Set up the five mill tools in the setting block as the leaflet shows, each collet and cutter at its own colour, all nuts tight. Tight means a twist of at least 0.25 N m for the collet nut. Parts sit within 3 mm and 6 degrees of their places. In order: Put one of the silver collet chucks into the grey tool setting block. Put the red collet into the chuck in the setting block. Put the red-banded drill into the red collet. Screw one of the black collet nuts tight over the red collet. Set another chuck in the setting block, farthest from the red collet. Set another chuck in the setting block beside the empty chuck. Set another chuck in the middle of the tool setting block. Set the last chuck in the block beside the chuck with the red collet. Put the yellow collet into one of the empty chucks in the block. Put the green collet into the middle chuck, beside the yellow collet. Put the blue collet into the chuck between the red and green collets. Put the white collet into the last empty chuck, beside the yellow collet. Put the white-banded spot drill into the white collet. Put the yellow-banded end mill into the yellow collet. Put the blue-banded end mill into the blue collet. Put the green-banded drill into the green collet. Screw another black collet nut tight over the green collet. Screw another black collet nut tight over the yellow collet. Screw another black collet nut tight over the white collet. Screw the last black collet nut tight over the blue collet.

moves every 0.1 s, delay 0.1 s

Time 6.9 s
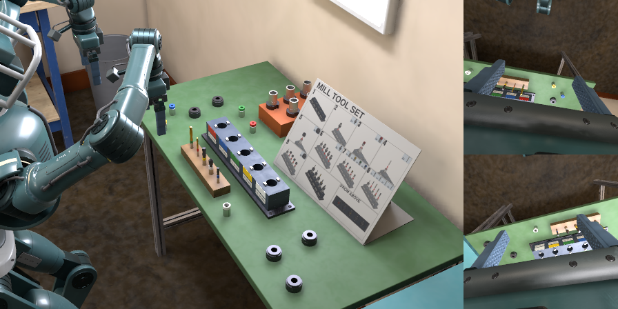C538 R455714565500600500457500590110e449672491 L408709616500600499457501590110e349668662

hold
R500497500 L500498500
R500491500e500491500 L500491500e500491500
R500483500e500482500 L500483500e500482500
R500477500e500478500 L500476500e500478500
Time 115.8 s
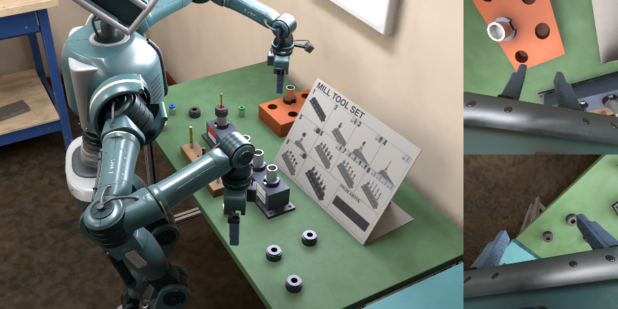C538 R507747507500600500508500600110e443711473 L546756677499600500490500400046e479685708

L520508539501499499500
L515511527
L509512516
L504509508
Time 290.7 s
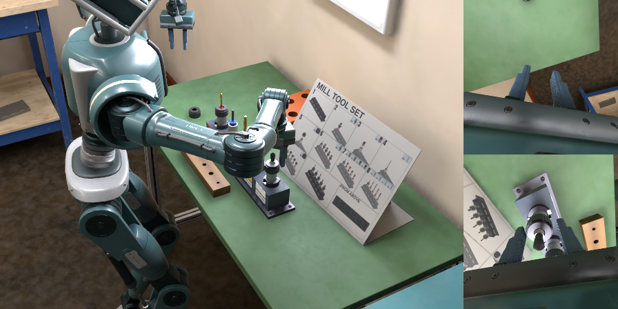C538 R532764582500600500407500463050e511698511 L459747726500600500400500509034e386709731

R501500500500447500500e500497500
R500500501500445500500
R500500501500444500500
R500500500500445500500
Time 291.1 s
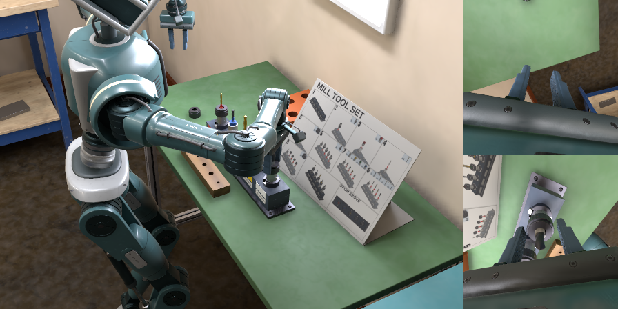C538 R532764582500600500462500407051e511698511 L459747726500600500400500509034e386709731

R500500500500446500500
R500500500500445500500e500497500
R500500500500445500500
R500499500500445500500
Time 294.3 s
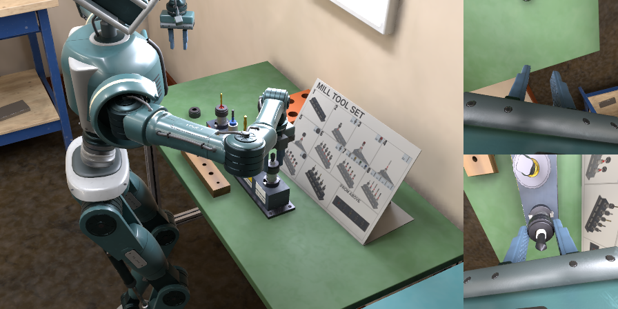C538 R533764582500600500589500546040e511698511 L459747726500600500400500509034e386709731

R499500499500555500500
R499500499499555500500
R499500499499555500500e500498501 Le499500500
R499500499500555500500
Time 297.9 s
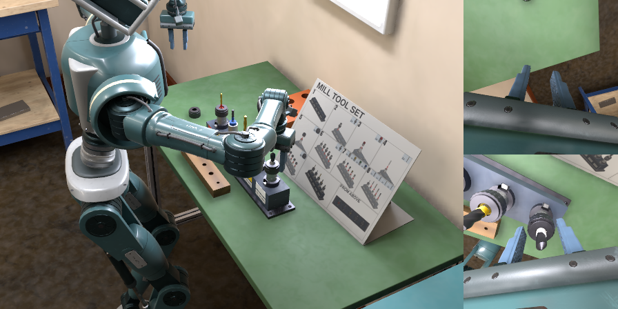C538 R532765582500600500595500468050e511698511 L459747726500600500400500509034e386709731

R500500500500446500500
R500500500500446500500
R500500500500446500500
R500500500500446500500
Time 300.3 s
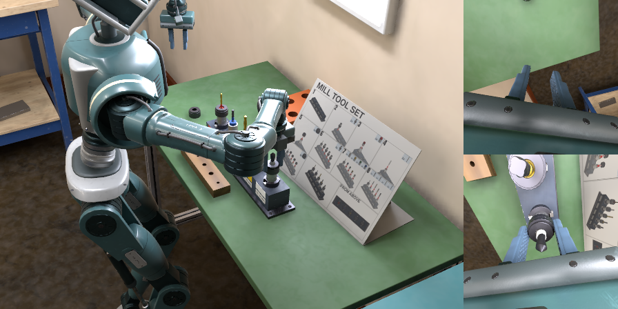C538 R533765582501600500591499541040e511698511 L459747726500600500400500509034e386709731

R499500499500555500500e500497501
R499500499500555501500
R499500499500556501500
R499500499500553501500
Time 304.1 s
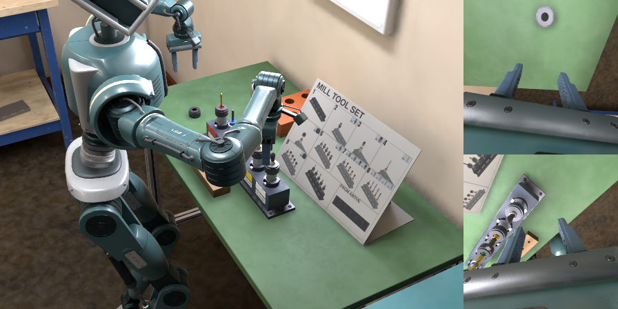C538 R527743565501600501485501401054e499693495 L465761711500600500406500465058e394705735

R484497450500499501500 L508520480500483499500
R484498451500498500500 L508520480500483500500
R483498450 L508521481500482500500
R483498450499498500500 L507522482500482500500
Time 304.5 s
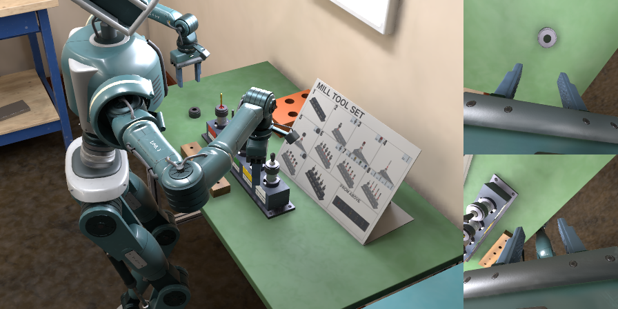C538 R519742543501600501488501401054e479696480 L469770702500600500419500442058e404702737

R483499450 L506521483500483500500
R483502451500499501500 L506520486500484499500
R484505453500499501500e454514494 L504517491500488499500
R486507457e461513497 L501513496499492500500
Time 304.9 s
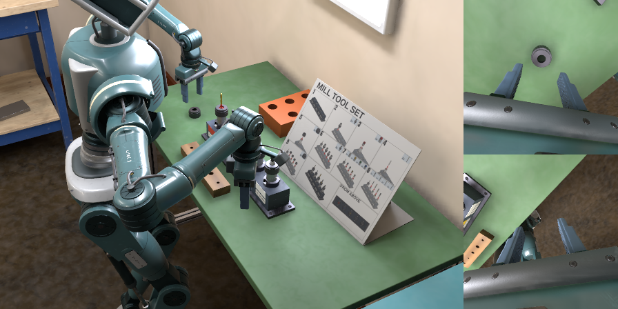C538 R512742521501600500490501401054e456701473 L472780695500600500436500423058e416702739

R490510470499499500500e471509499 L500506498499496500500
R493512482e481505500
R498508492
R500503497
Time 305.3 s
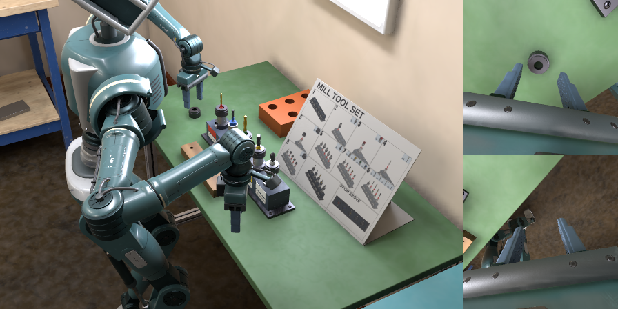C538 R507746508501600500491500400054e443706472 L472783694500600500442500418058e418702739

hold
hold
L501509502
L502518504
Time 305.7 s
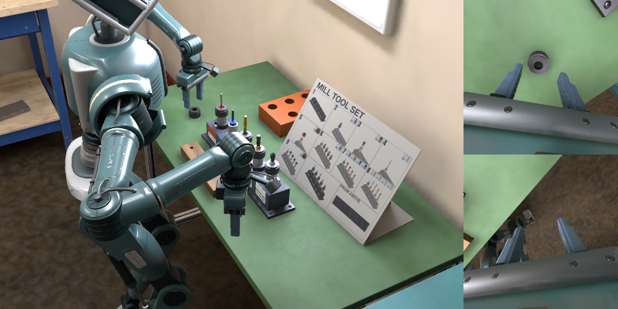C538 R507747507501600500491500400054e442706472 L472784694500600500442500418058e418702739

L501522503
L501520501
L500513500
L500506500
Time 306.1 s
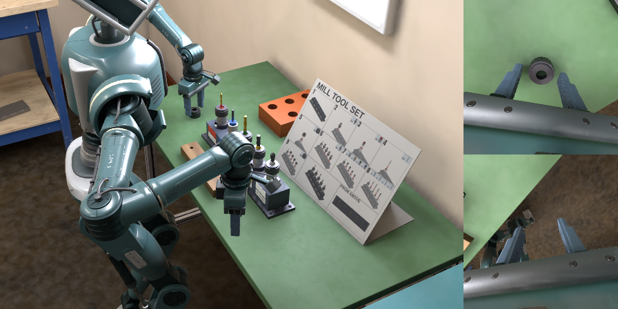C538 R507747507500600500491500400054e442706472 L473793695500600500442500418058e422703739

L500502500
hold
hold
L500500500500500500472
hold
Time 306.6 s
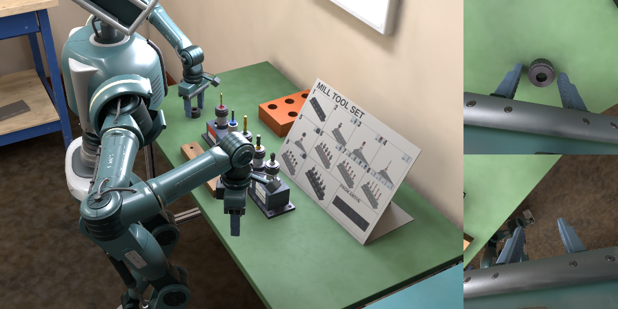C538 R507747507500600500491500400054e442706472 L473793695500600500442500418058e422704739

hold
hold
hold
hold
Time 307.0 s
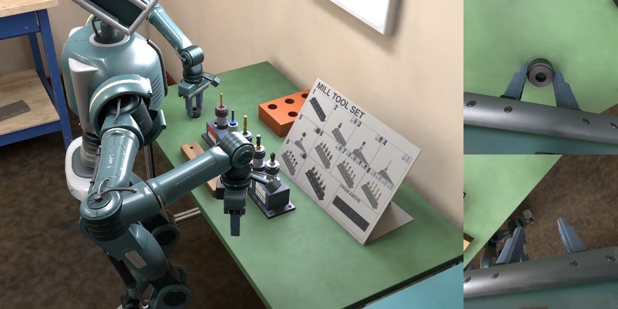C538 R507747507500600500491500400054e442706472 L473793695500600500442500418042e422704739

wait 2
L500497500
L500492500501498500500
L500479500501493500500
L501467500500487500500
L502460498500483500500
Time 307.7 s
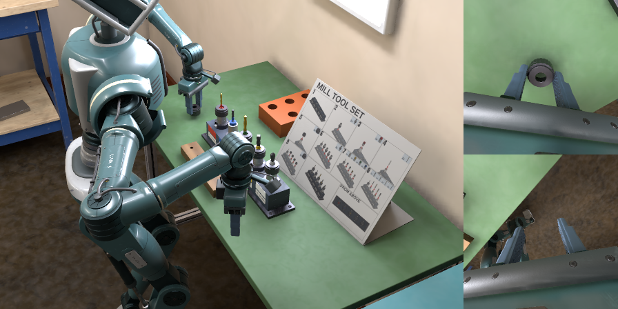C538 R507747507500600500491500400054e442706472 L473789695500600500446500416042e420703739

L503459495500482500500
L505460492501482500500
L507460489501482500500
L509462485500482500500
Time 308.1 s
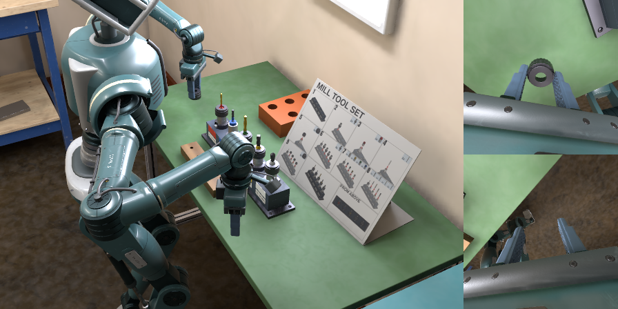C538 R507747507501600500491500400054e442706472 L474771693500600500470500405042e417701739

L511464481500481500500
L513468477500481500500
L515471474500482500500e537484495
L516474472500482500500e540482492
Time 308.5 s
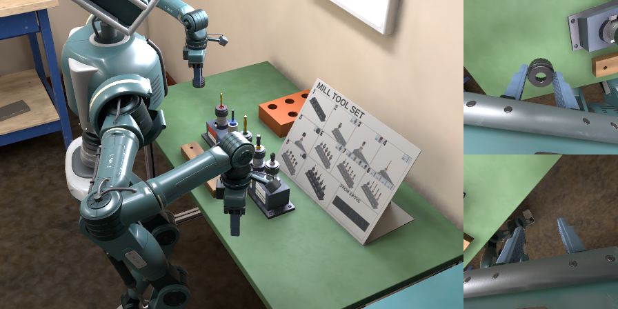C538 R507747507500600500491500400054e442706472 L479756685500600501498501400042e426697739

L517478470500482500500e541481489
L518481467500481500500e544482485
L519484466500481500500e543482482
L520486465500481499500e541482479
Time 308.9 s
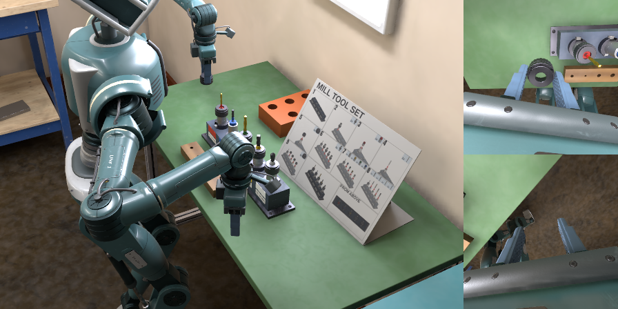C538 R507747507500600500491500400054e442706472 L486745671500600501525501403042e445688734

L520487465500482499500e538484477
L520488464499482499500e536486474
L520489464499482500500e534487472
L520493464500482500500e532488471
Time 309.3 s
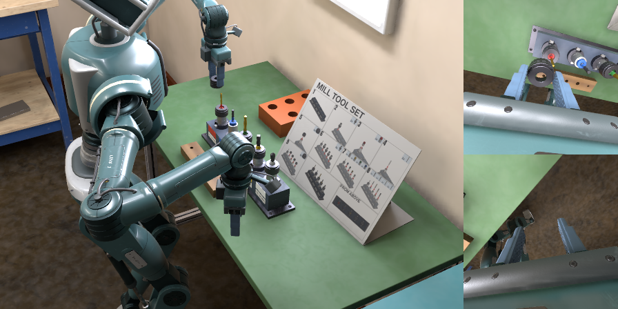C538 R507747507500600500491500400054e442706472 L494740656500600501551501414042e462681723

L520498464500481499500e530490468
L519508468500482499500e526495471
L516516473500483499500
L509520484499487500500
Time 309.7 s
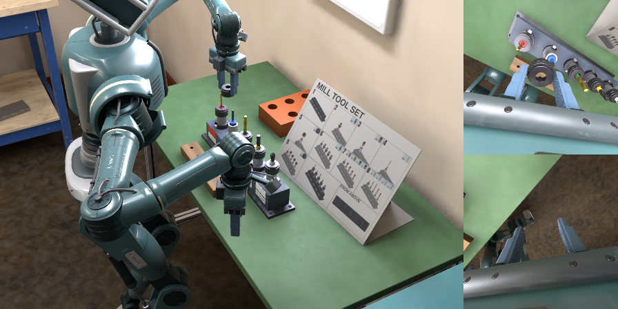C538 R507747507500600500491500400054e442706472 L503739640500600501573501431042e476677710

L503518493499491500500
L501510499
L500502500500499499500
hold
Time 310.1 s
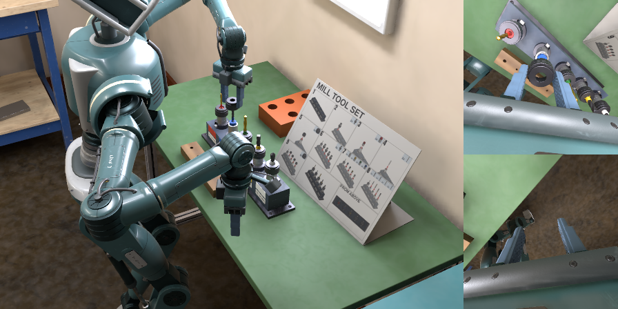C538 R507747507501600500491500400054e442706472 L505746636500600500582500443042e480680705

hold
L501507499
L501514498
L500518499
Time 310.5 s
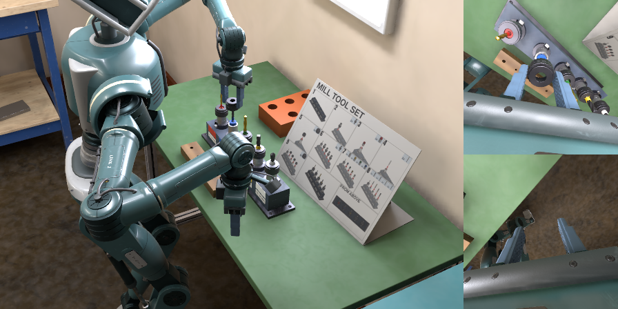C538 R507747507501600500491500400054e442706472 L506747635500600500582500443042e480680705

L500519500
L500517500
L500515500
L499508499
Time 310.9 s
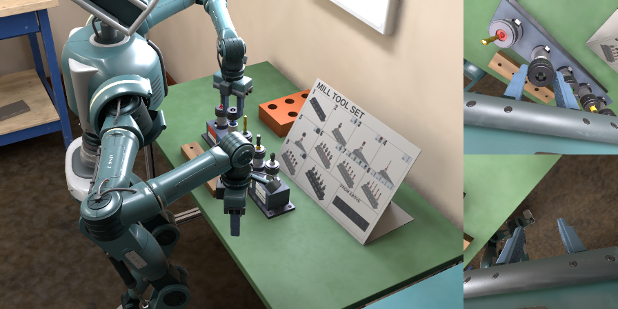C538 R507747507500600500491500400054e442706472 L506756635500600500582500443042e482684705

hold
L500500500
hold
hold
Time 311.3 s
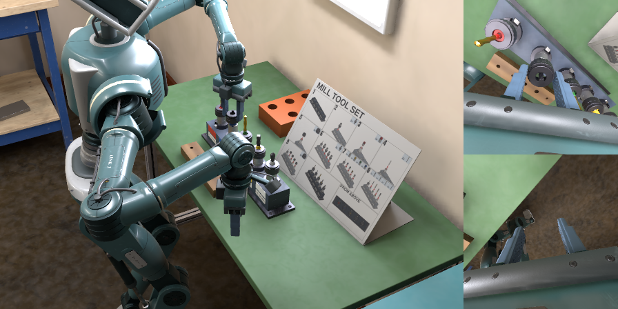C538 R507747507501600500491500400054e442706472 L506758635501600500582500443042e482686704

hold
L500503500
L500507500
L500509500
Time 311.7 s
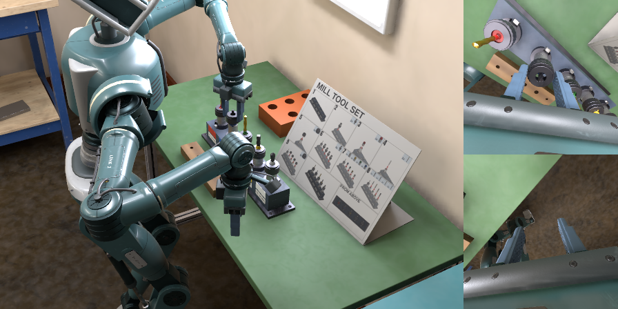C538 R507747507500600500491500400054e442706472 L506759635500600500582500443042e482686704

L500508500
L500505500
hold
hold
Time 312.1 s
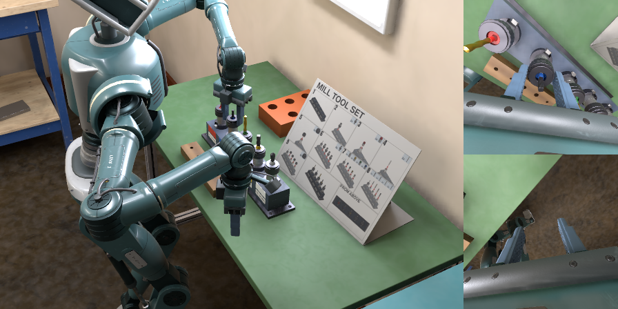C538 R507747507500600500491500400054e442706472 L506762635500600500582500443042e483688704

hold
L500501500
L500503500500502501500
L500503500500513501500
L500501500500526500500
L499501500500538500500
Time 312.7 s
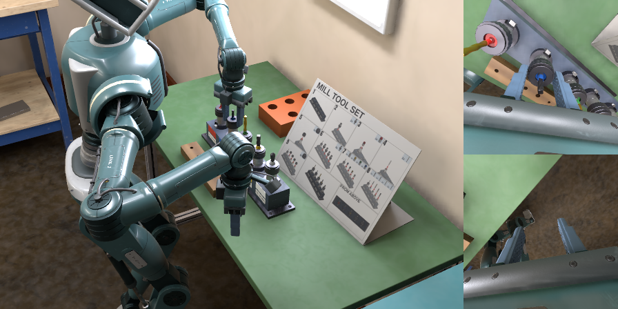C538 R507747507500600500491500400054e442706472 L506763635500600500577500436042e483689704

L499500500501547501500e501500499
L499500500501552501500
L499500500500552501500
L500500500500552501500
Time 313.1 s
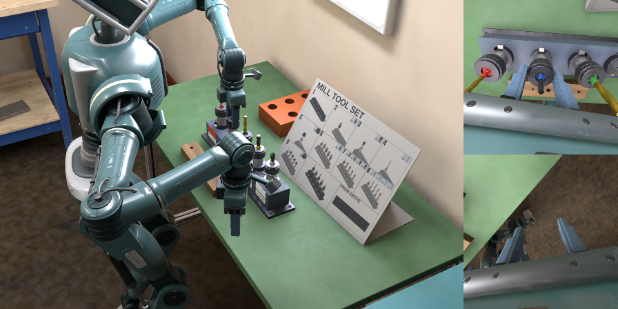C538 R507747507500600500491500400054e442706472 L506763635500600500522500402042e483689704

L500500500500552501500e500500500
L500500500500552500500
L499500500500552500500
L499500500500552500500
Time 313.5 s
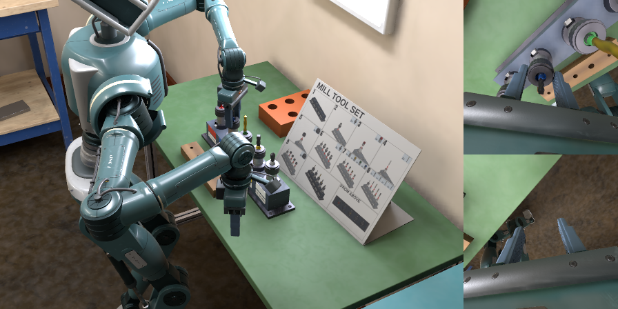C538 R507747507500600500491500400054e442706472 L506763635500600500447500415042e483690705

L499500499501552501500
L499500499501552501500
L499500499500551501500e500499500
L499500500500552501500
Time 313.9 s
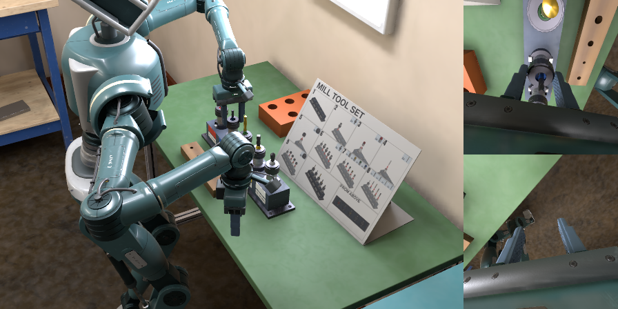C538 R507747507500600500491500400054e442706472 L506763635500600501403501478042e483691705

L499500500500552501500
L499500500500551501500
L499500499500551501500
L499500499500552502500
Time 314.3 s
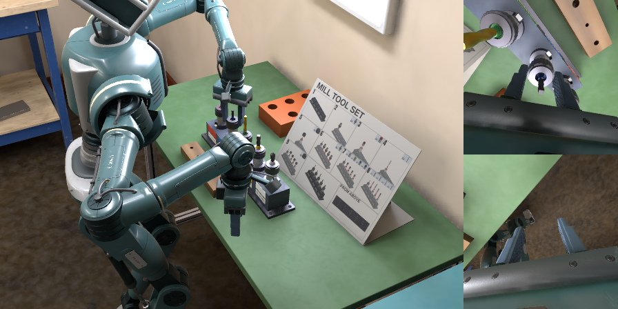C538 R507747507500600500491500400054e442706472 L506763635501600500415501552042e483692705

L499500500500552502500e500499500
L498500500500552501500
L498500500501552501500
L499500500501552501500
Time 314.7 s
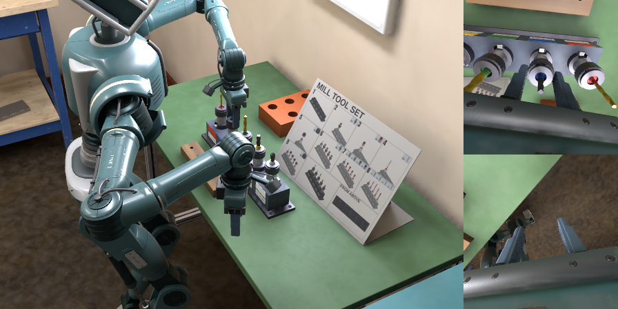C538 R507747507500600500491500400054e442706472 L506763635501600500476500597042e483692705

L499500500501552501500
L499500500500552501500
L499500500500551501500e500498500
L499500500500544501500
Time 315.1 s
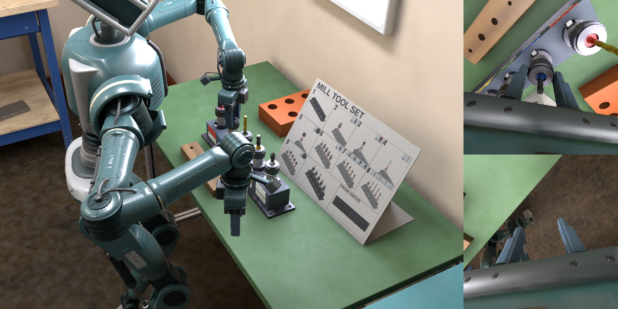C538 R507747507500600500491500400054e442706472 L506763635500600500551500586042e483693705

L499499500501533501500
L499499500501519500500
hold
hold
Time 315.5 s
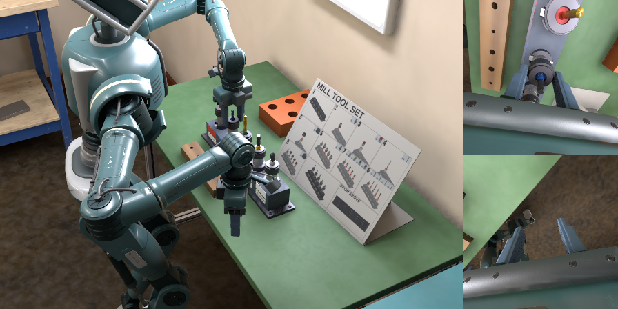C538 R507747507500600500491500400054e442706472 L506763635500600501586499551042e483693705

L499500501500486501510
L499500501500471500509
L499500500500459500500
L499500500500450500500e500498500
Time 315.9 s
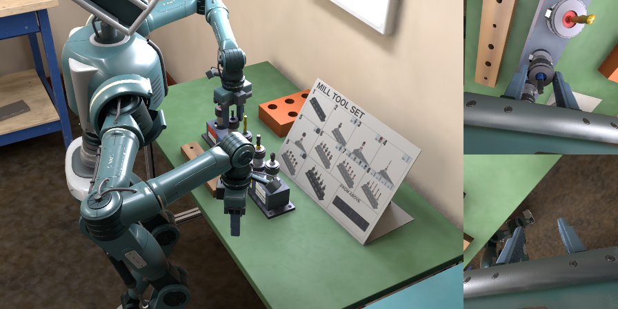C538 R507747507500600500491500400054e442706472 L506763635500600501575499566042e483693705

L499500500500446500500
L499500500500446500500
L500500500500447499500
L501500500500446499500e500496499
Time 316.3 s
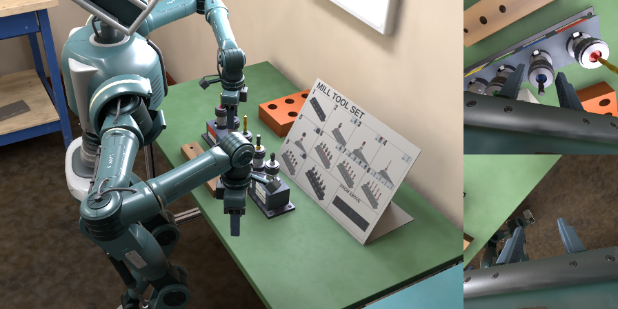C538 R507747507501600500491500400054e442706472 L506763635500600501507499600051e483693705

L500500500500446499500
L500500500500447499500
L500500500499446499500
L500500500499446500500e500499499
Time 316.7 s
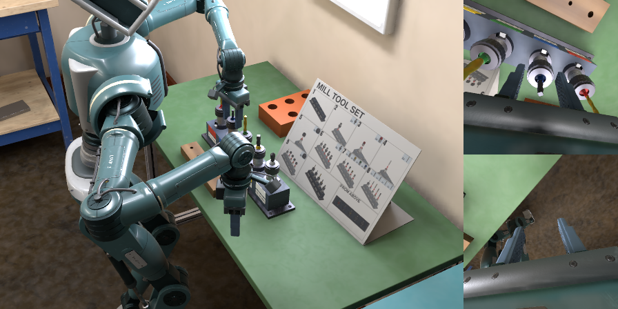C538 R507747507500600500491500400054e442706472 L506763635500600501433499574051e483692705

L500500500500446500500
L500500500500447499500
L500500500500446499500e500497499
L500500500500446500500
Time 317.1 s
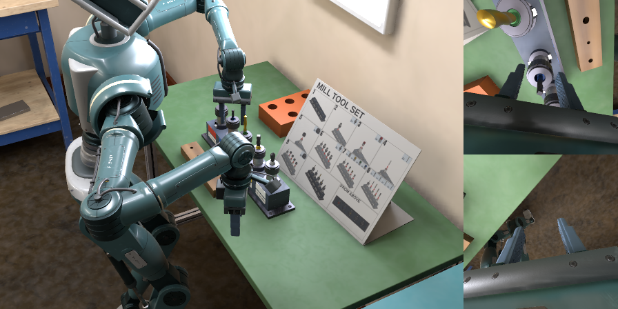C538 R507747507501600500491500400054e442706472 L506763635500600500400500502051e483691705

L500500500500447500500
L500500500500446499500
L500500500500446499500e500496499
L500500500500446499500
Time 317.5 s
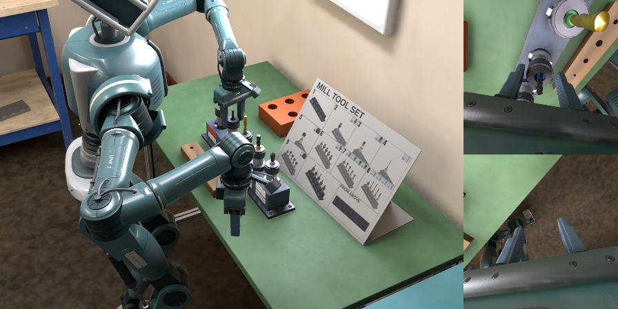C538 R507747507500600500491500400054e442706472 L506763635500600500430500429051e483691705

L500500500500446499500
L500500500500447500500
L500500500500446500500e500498500
L500500500500446500500
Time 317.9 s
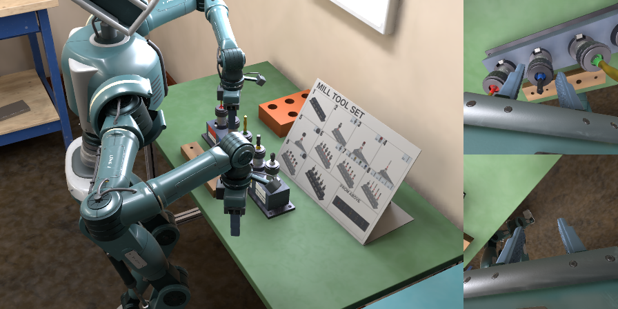C538 R507747507501600500491500400054e442706472 L506763635500600500503500400051e483690704

L500500500500446499500
L500500500500448499500e500494498
L500500500500456500500
L500499500500468500480
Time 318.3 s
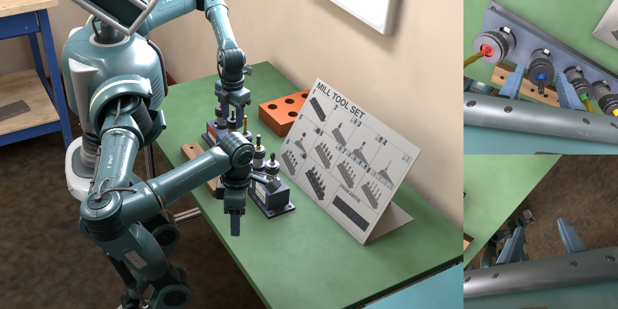C538 R507747507500600500491500400054e442706472 L506763635500600500574500433051e483688704

L500500500500494500500
L500500500500521500500
L500501500500540500500
L500501500500549501500
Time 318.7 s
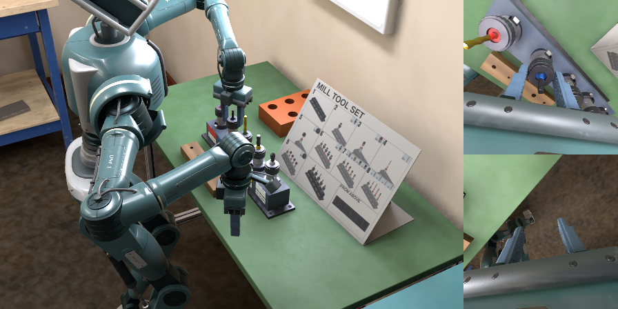C538 R507747507500600500491500400054e442706472 L506763635500600500582500442042e483688704

L500501500500553501500
L500501500500554500500
L500501500500554500500
L500500500500554501500e500500500
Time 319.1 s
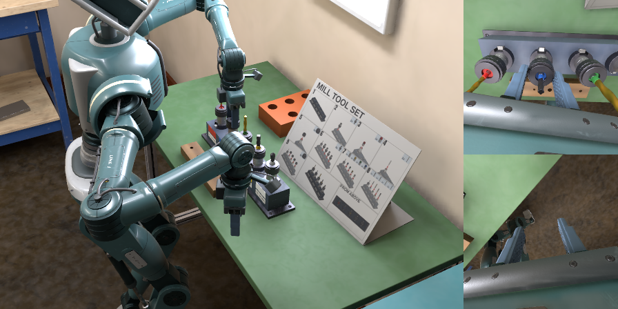C538 R507747507501600500491500400054e442706472 L506763635500600500518500402042e483690704

L500500500500553501500
L500500499500554501500
L500500499500553501500
L499501499500553501500
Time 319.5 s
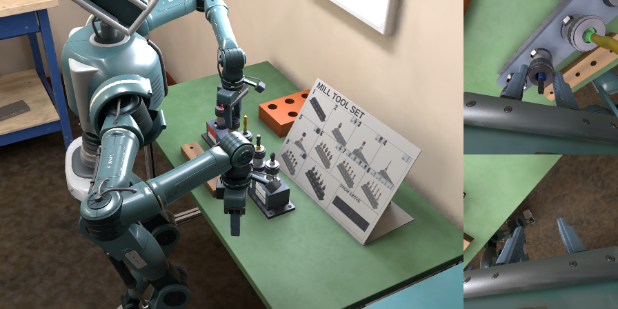C538 R507747507501600500491500400054e442706472 L506763635500600500441500419042e483690705

L499501499500554501500e500499500
L499501499500555501500
R500500500 L499500499500554501500
L499501499499553501500
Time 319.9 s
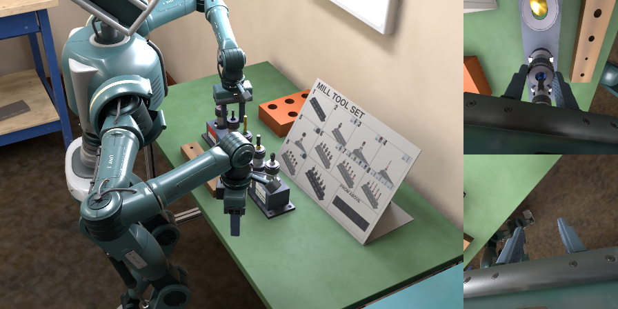C538 R507747507500600500491500400054e442706472 L506763635501600501401501487042e483691705

L499501499500553502500
L498501499500554502500
L498501499500554502500e501500498
L498501499500554502500
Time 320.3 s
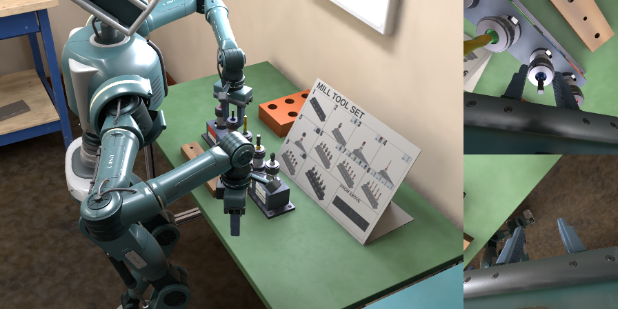C538 R507747507500600500491500400054e442706472 L506763635501600500422501562042e483692705

L498501499501554501500
L498501500501554501500
L498501500501554501500
L498501500501554502500
